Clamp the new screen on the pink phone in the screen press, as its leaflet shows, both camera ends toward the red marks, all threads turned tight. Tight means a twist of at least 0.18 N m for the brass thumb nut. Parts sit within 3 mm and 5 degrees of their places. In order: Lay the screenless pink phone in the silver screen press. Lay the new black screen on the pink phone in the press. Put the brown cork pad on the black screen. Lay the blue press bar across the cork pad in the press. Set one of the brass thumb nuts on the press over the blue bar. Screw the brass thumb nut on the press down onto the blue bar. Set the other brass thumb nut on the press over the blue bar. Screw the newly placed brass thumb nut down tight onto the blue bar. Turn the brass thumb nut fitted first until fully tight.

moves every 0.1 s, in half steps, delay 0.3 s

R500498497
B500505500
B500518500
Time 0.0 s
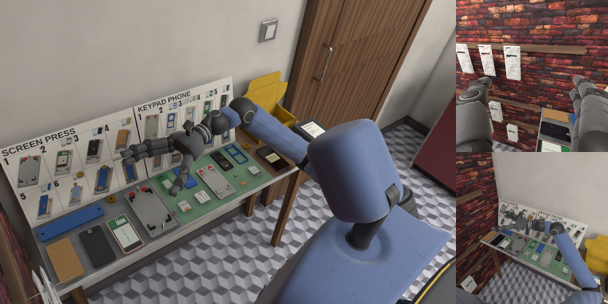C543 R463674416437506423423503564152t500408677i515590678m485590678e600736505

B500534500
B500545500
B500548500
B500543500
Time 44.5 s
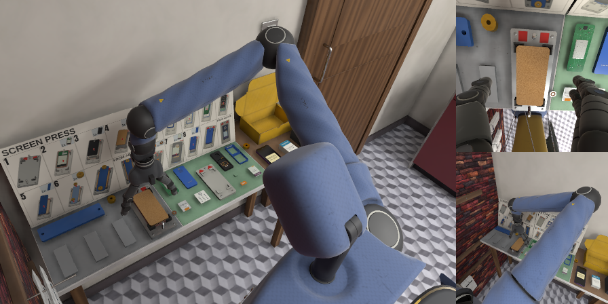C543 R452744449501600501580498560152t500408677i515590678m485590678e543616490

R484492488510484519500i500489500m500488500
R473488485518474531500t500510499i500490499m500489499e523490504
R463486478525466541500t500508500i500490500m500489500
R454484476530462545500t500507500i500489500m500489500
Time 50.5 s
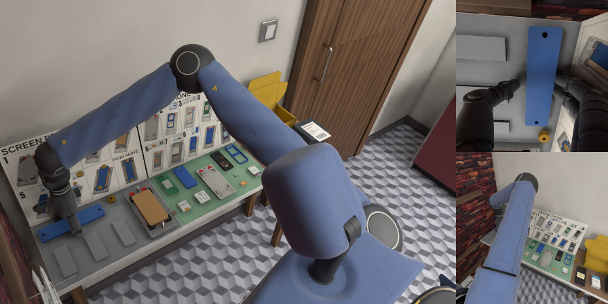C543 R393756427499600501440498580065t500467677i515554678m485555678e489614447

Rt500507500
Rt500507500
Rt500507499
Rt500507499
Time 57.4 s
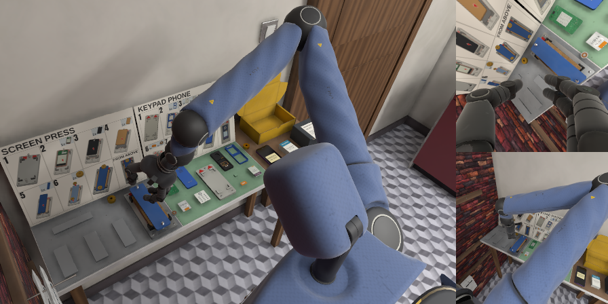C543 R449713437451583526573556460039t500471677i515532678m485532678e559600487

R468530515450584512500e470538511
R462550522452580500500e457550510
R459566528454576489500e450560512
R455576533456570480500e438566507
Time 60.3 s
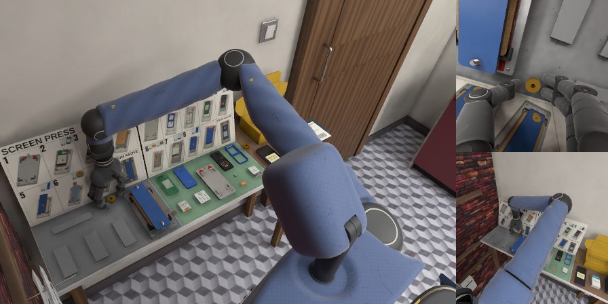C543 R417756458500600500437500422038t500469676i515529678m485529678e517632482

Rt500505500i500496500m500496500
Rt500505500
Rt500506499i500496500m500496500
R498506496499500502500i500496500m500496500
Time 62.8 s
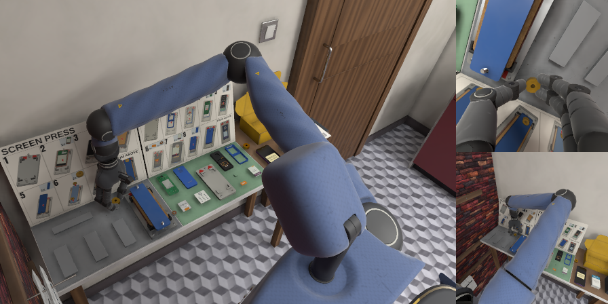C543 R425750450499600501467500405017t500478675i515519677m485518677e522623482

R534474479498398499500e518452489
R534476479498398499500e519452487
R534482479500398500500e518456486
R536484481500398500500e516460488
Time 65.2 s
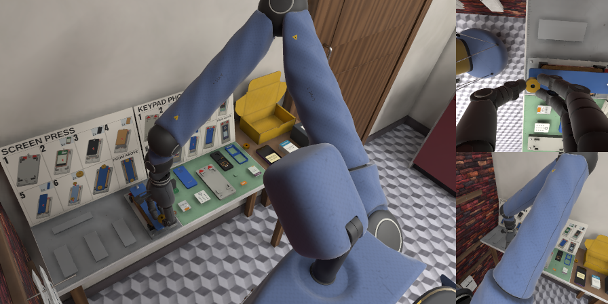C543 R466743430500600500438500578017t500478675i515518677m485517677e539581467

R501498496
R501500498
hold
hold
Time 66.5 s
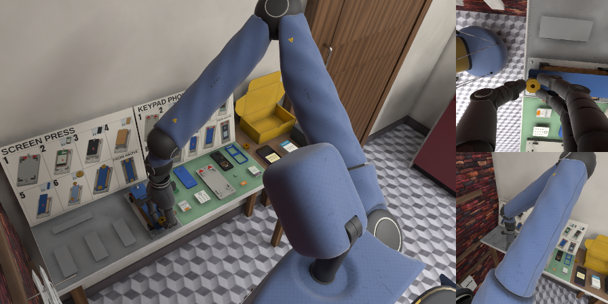C543 R466746430500600500438500578017t500478676i515518677m485517677e537584468

hold
R498498496500540500500e518560556
R498498496500580500500e528592580
R498500499500598500500m500489495
R497500497500600500500
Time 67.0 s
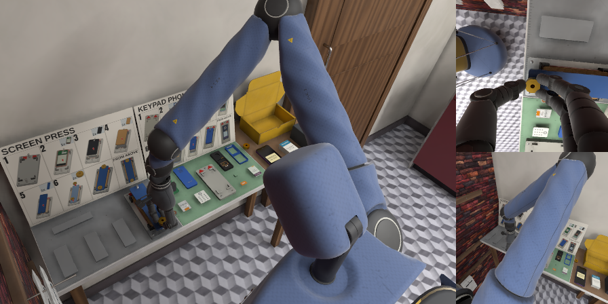C543 R466746430499600501439499580017t500478676i515518677m485517677e539588472

R498498496500600500500
R498498496500598500500e505526518
R498498499500598500500
R498498499500598500500e504524514
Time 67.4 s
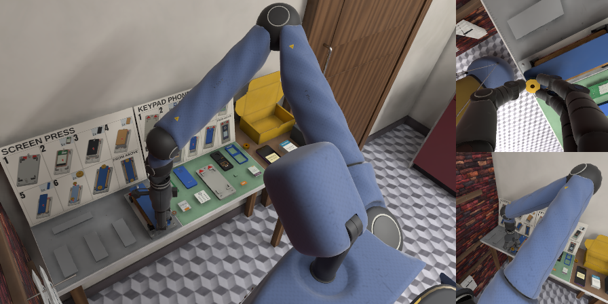C543 R466746429499600500505500600017t500478676i515517677m485517677e542599480

R498498499500600500500
R498498499500600500500e504522511
R498498499500598500500
R498498499501598498500
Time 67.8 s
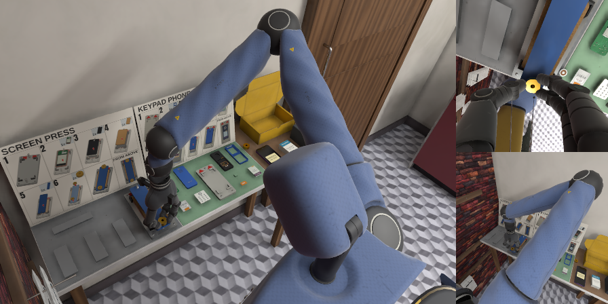C543 R466746430499600500569500572017t500478676i515518677m485517677e543603483

R498498499501598498500e502522513
R498498499500598500500
R500498497502598501500
R500498497502598501500e505522512
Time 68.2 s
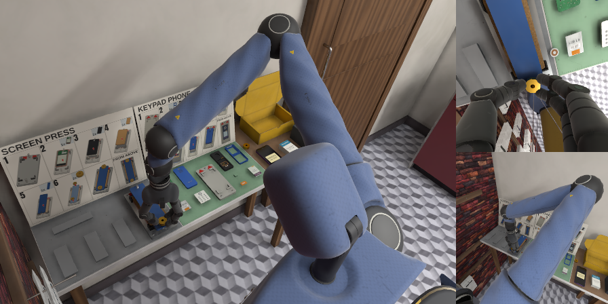C543 R466746430500600500600500508017t500478676i515518677m485518677e543607485

R498498499500598500500
R498498499500598500500e505522512
R500498497500598500500
R500498497500598500500e505520510
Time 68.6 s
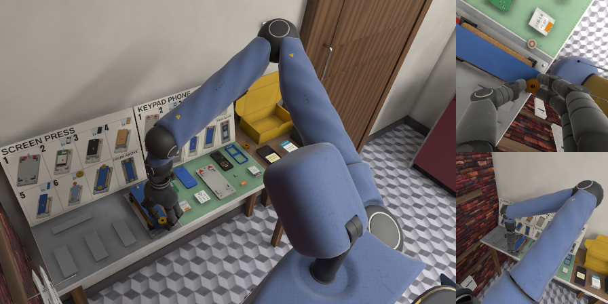C543 R466746430499600500581501441017t500478676i515518677m485518677e544611488

R500498497500596500500e505512507
R500498497500596500500e503498500
R500498497500594500500
R500498497500594500500
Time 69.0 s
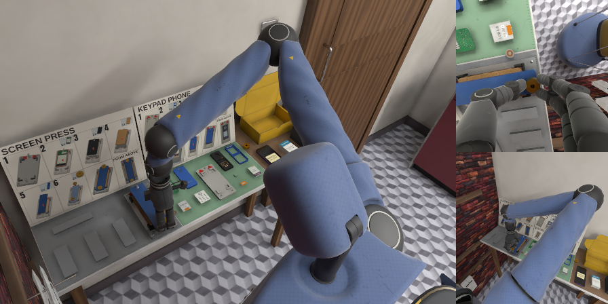C543 R466746430500600500521500402017t500478676i515518677m485517677e545614490

R500498497500596500500e505520510
R500498497500598500500
R500498497502598501500e503518508
R500498497502598501500
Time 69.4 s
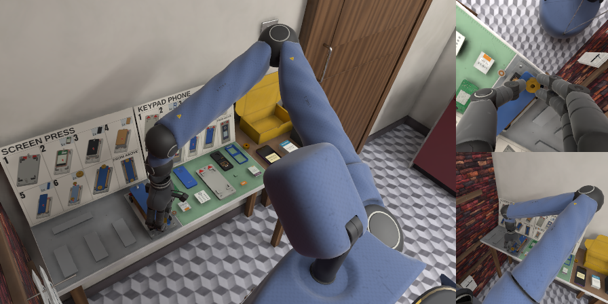C543 R466746430500600500454499411017t500478676i515518677m485517677e545616491

R500498497500598500500e502520507
R498498499500598500500
R498498499500598500500e503522508
R500498497500596500500
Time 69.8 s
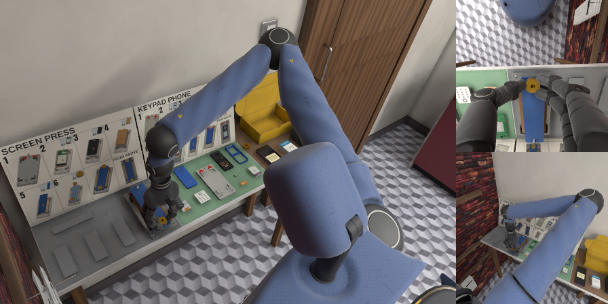C543 R466746430499600500407499464017t500478676i515518677m485517677e546619492

R500498497500568500500
R498498499500530500500
hold
hold
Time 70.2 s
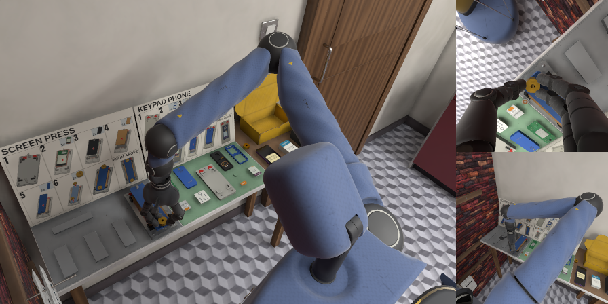C543 R466746430500600500405500532017t500478676i515517677m485517677e546623494

Rt500508497i500495498m500494498
R500498497503490500500t500502500i500499500m500499500e498496499
R501494498503456500500t500499500i500501500m500501500e501486496
R501490498500422500500t500498500i500502500m500503500
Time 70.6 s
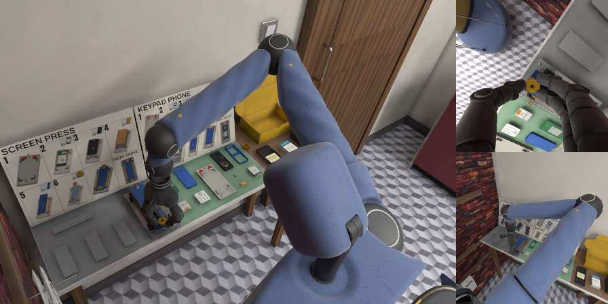C543 R466746430500600499407500538017t500478676i515517677m485517677e546624494

R501490498500406500500t500497500i500503500m500503500e507482495
R501494498500402500500e502482494
R500496497500402500500m500501500
R498498499500404500500t500501499i500500499e502484494
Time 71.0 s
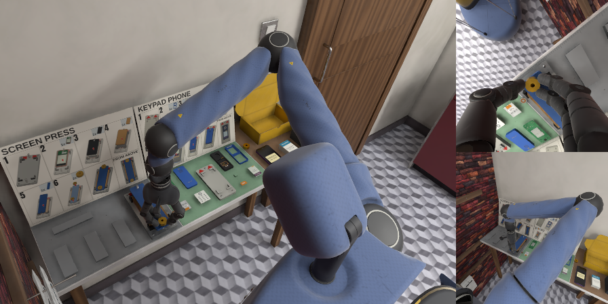C543 R466745430499600500400499492023t500475676i515521677m485520677e546620492

R499498502500402500500t500501500i500502500m500502500
R498498499501402498500t500499500i500503500m500503500
R500498497501402498500i500503501m500503501e497486495
R497498497500402500500m500503501
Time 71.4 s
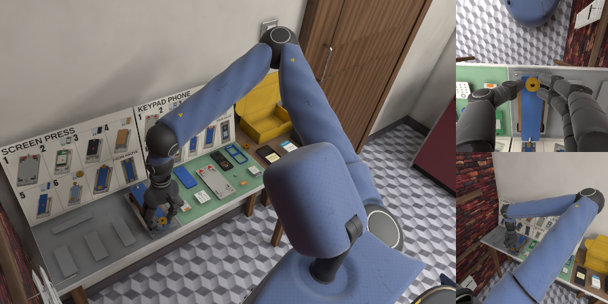C543 R466745430499600500430499428024t500475676i515522677m485521677e546616491

R497496497500402500500e501482493
R498498499500404500500i500501500
R498496496500404500500m500501500e497486492
R498498496500402500500i500501500
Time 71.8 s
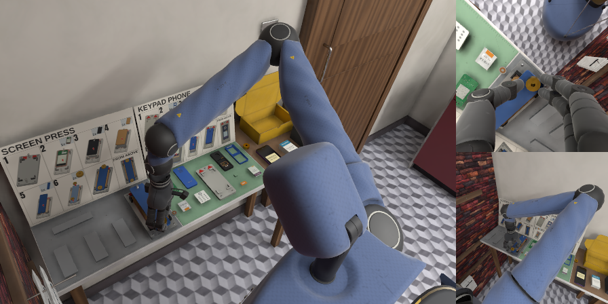C543 R466745430500600500495500400029t500473676i515525678m485524678e545613489

R497498497500402500500e497484492
R497498497500402500500
R498496496500404500500e498482490
R501498496500404500500
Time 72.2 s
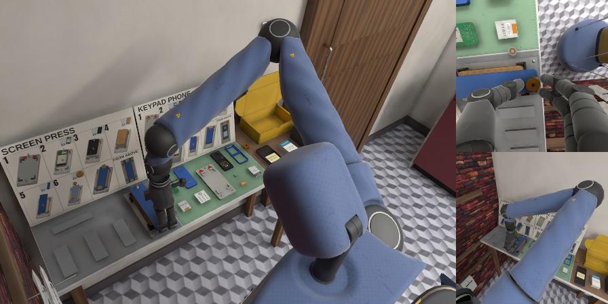C543 R466745430500600500562500421030t500473676i515525678m485525678e544609487

R500498494500404500500e498482490
R500498494500402500500
R500498494500402500500e498482490
R501498496500404500500
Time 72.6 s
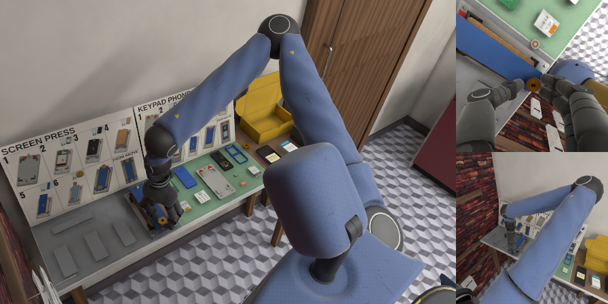C543 R465745430500600500598500480030t500473676i515525678m485525678e543605484

R500496497500404500500e498482490
R501498496500402500500
R501498496500402500500e498484490
R501498496500402500500
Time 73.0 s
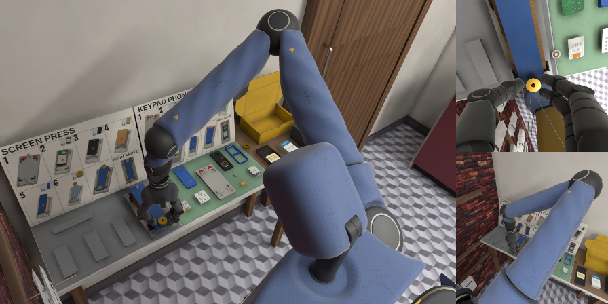C543 R465745430500600500587500550030t500473676i515525678m485525678e542600481

R501496496500404500500e499482489
R503496497500404500500
R501498498500404500500e499482489
R501498498500404500500t500504500i500496500m500495500
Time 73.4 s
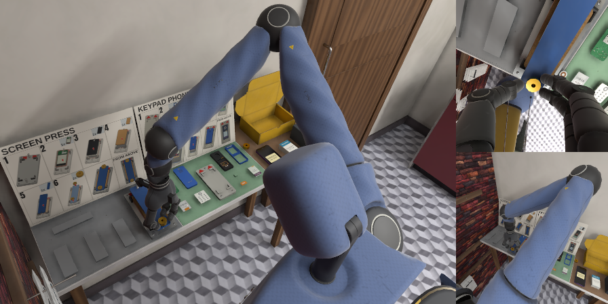C543 R466745429500600500533500595030t500473676i515525678m485525678e541596478

R500496497500402500500e498482487
R501498498500406500500t500504500i500496500
R501498498500438500500t500504500i500495500m500495500
R500498497500476500500t500504500m500499500
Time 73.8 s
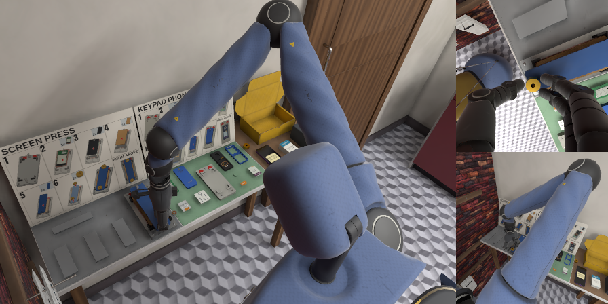C543 R466745429499600500463499593024t500476676i515523678m485522678e540592475

Rt500499500i500496500m500501500
R500498497t500501500i500499500m500498500
R500498497500504500500t500507497i500496498m500494498e500500500
R500498497500536500500t500511496i500493497m500490497e503506505
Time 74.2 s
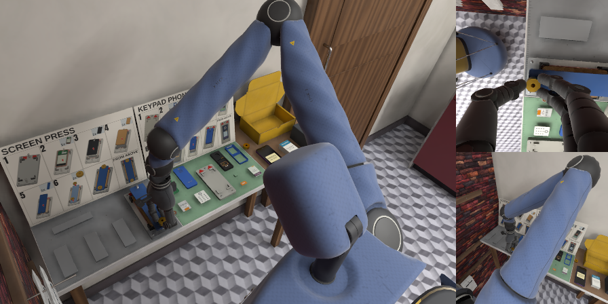C543 R466745429499600500439499579020t500478677i515520678m485521678e540591474

R498498496500574500500
R497498497500594500500t500510497m500491497
R497496497500598500500t500511496i500492497m500490496e505522518
R497498497500598500500t500513495i500491497m500489496
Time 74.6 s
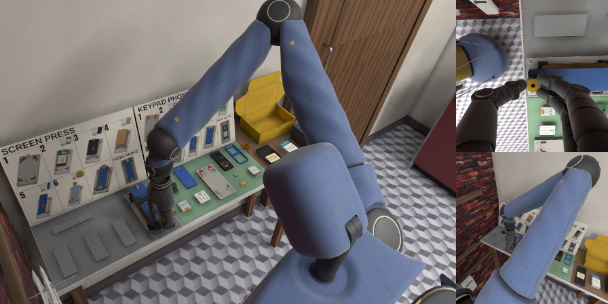C543 R466745429499600500462499592017t500479676i515518677m485519678e540592475

R497498497500598500500t500514495
R498496499500598500500e505522515
R498498499502598501500t500513495
R498498499503596500500
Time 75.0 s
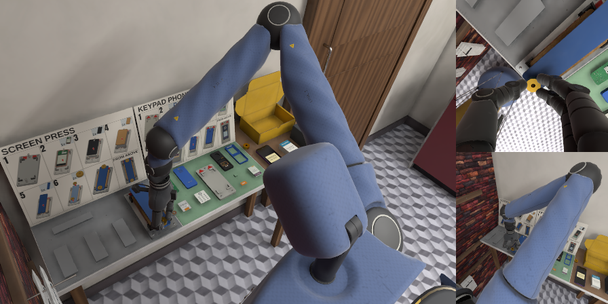C543 R466745429500600500532500595016t500480676i515518677m485519678e541597479

R498496499500598500500e505520512
R498498499500598500500
R498498499500598500500
R498496499500598500500
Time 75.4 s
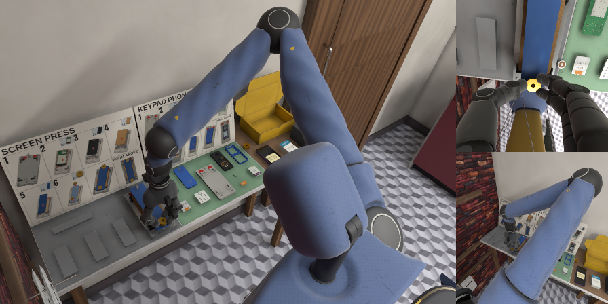C543 R465745430499600500586500551016t500480676i515518677m485519678e542600482

R498496499500598500500e505520512
R500498497501598498500
R500498497501598498500
R501498498500598500500e508520512
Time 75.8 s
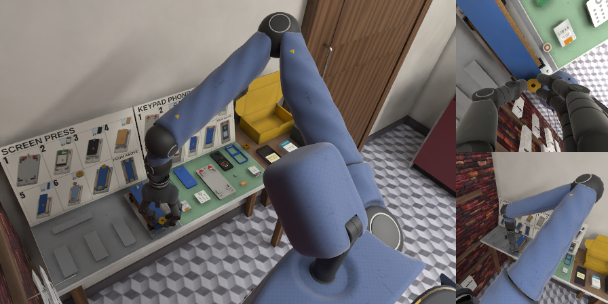C543 R465745430499600500598501481016t500480676i515518678m485519678e543605485

R501498498502596501500
R500496497502598501500
R500498497500598500500e507524514
R500498497500598500500
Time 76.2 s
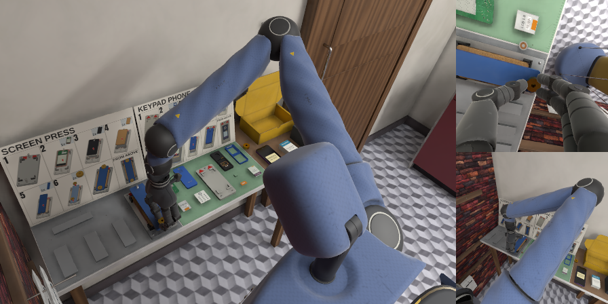C543 R466745430499600500562501422016t500480676i515518678m485519678e544608487

R500496497500598500500
R500498497500598500500e506520511
R500498497500598500500
R500496497500598500500
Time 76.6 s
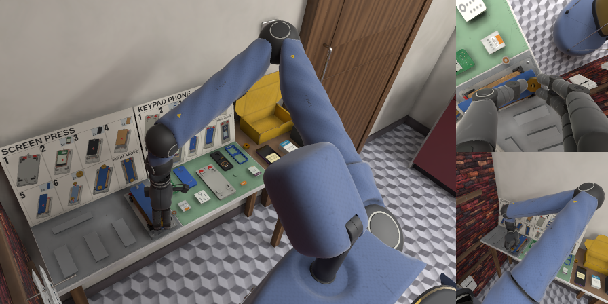C543 R466745430499600500495500400016t500480676i515518678m485519678e545613489

R498498496500598500500e505520510
R498498496500598500500
R498496496500596500500e503518508
R498498496500598500500
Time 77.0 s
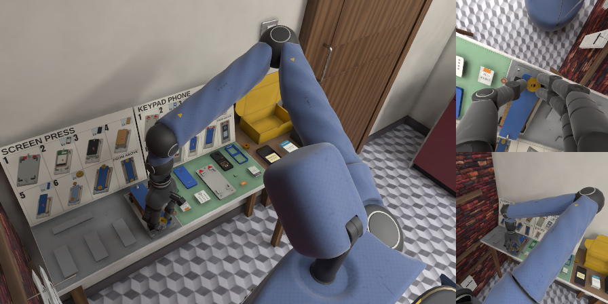C543 R467745430500600500430500428016t500480676i515518678m485519678e546617491

R498498496502598501500e503518508
R498496496502598501500
R498496496500596500500e505516507
R497498497500570500500
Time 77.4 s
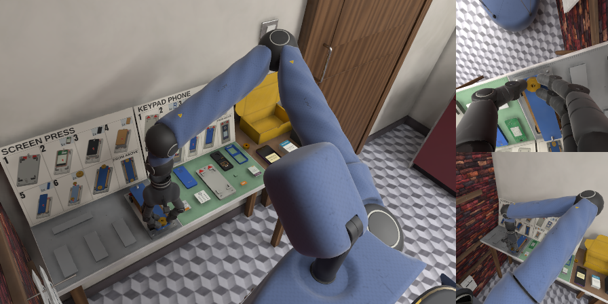C543 R467745430500600500400500491016t500479676i515518677m485518678e546620492

R498496499500532500500
hold
hold
R498496499502496501500t500509497i500494498m500493498
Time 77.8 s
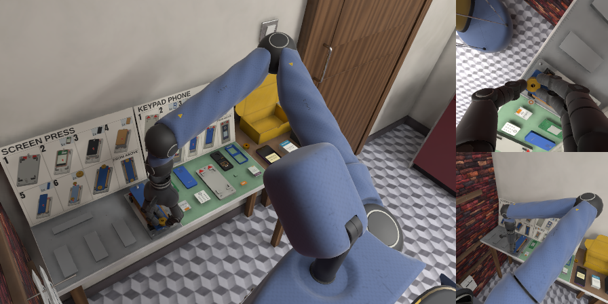C543 R467745429500600500408500540016t500479676i515518677m485518678e546622493

R498496499502488501500t500502500i500499500m500498500
R498496499500456500500t500499500i500501500m500501500
R500498500500422500500t500498500i500503500m500503500e503488497
R500498500500404500500t500497499i500504499m500504499
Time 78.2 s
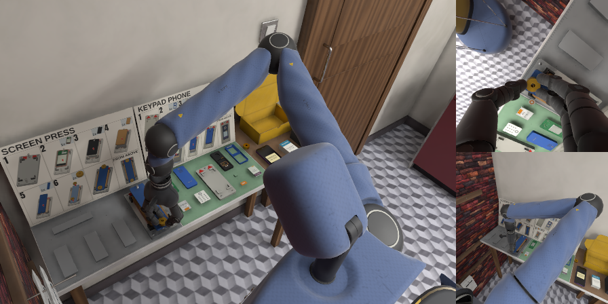C543 R467745429499600500407499537017t500479676i515518678m485519678e546622493

R498498499500400500500t500497500i500504500m500504500
R500498500500402500500t500498499m500503500e501484493
R500498500500402500500
R500496497500402500500i500502500m500502500
